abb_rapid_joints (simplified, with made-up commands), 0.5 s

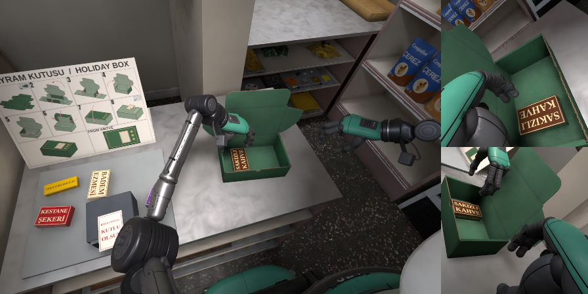R joints 26 99 -41 125 115 -18 -34, 428 -263 163, 21 20 -96, 71 64 29, 46, tips 15 17 124, 24 77 126, 6 77 125, -10 40 66, -21 39 60. L joints 55 17 -44 76 73 -81 -49, 529 7 114, 0 -1 -100, -4 100 -1, 73, tips 15 -2 125, 24 -90 125, 6 -91 125, -10 -40 66, -21 -39 60. Torso joints 284. Base. Camera 148 205 696, 54 -21 -81, -29 -95 5
T_ROB_R: MoveAbsJ [26.3,99.1,-41.2,125.2,115.1,-18.0,-34.2], v10, fine, tool0;
T_ROB_R: g_MoveTo 45.6;
T_ROB_R: Set_thumb [15.1,16.5,124.4];
T_ROB_R: Set_index [23.6,77.3,125.8];
T_ROB_R: Set_middle [6.2,76.9,125.4];
T_ROB_R: Set_ring [-9.7,39.9,65.6];
T_ROB_R: Set_little [-21.5,38.9,59.8];
T_ROB_L: MoveAbsJ [55.4,17.4,-44.0,76.3,72.8,-81.1,-49.2], v10, fine, tool0;
T_ROB_L: g_MoveTo 73.2;
T_ROB_L: Set_thumb [14.8,-2.4,124.5];
T_ROB_L: Set_index [24.0,-90.5,125.5];
T_ROB_L: Set_middle [6.2,-90.8,125.4];
T_ROB_L: Set_ring [-9.5,-40.2,66.3];
T_ROB_L: Set_little [-20.9,-39.4,59.6];
Set_torso [284.0];
Set_base [0.0,0.0,0.0];

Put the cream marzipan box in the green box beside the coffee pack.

T_ROB_R: MoveAbsJ [26.3,99.1,-41.2,125.3,115.0,-18.0,-34.1], v10, fine, tool0;
T_ROB_R: g_MoveTo 45.7;
T_ROB_R: Set_thumb [15.2,16.4,124.4];
T_ROB_R: Set_index [23.4,76.8,125.9];
T_ROB_R: Set_middle [6.3,76.8,125.4];
T_ROB_R: Set_ring [-9.7,40.7,64.9];
T_ROB_R: Set_little [-21.3,38.9,59.8];
T_ROB_L: MoveAbsJ [43.6,34.0,-35.8,98.9,58.0,-73.8,-11.4], v200, fine, tool0;
T_ROB_L: Set_thumb [14.8,-2.5,124.6];
T_ROB_L: Set_middle [6.1,-90.9,125.4];
T_ROB_L: Set_ring [-9.6,-40.9,66.0];
T_ROB_L: Set_little [-20.8,-39.6,59.4];
Set_base [0.0,0.1,0.0];
